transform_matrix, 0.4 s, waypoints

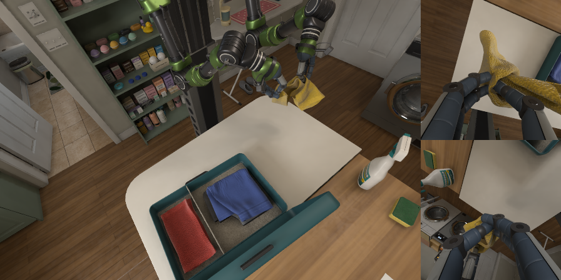R 535 -54 385, 20 33 -92, -79 -50 -35, 0, tips 0 -2 144, 12 -6 144, -12 4 147. L 520 137 337, 20 -3 -98, 20 -98 7, 0, tips 0 10 145, 12 -8 148, -12 -6 147. Base. Camera 872 -524 895, -53 27 -81, 60 79 -13
right matrix: 0.577 -0.791 0.203 0.535 -0.800 -0.498 0.334 -0.054 -0.163 -0.355 -0.921 0.385; gripper: 0.000; thumb: 0.000 -0.002 0.144; index: 0.012 -0.006 0.144; middle: -0.012 0.004 0.147
left matrix: 0.960 0.199 0.198 0.520 0.210 -0.977 -0.034 0.137 0.187 0.074 -0.980 0.337; gripper: 0.000; thumb: 0.000 0.010 0.145; index: 0.012 -0.008 0.148; middle: -0.012 -0.006 0.147
base: 0.000 0.000 0.000

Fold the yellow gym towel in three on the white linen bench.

right matrix: 0.590 -0.757 0.280 0.528 -0.807 -0.541 0.237 -0.050 -0.028 -0.365 -0.930 0.423; thumb: 0.000 0.027 0.122; index: 0.012 -0.025 0.131; middle: -0.012 -0.026 0.130
left matrix: 0.954 0.265 0.140 0.518 0.276 -0.959 -0.067 0.128 0.116 0.103 -0.988 0.319; thumb: 0.000 -0.024 0.123; index: 0.012 0.022 0.131; middle: -0.012 0.021 0.131
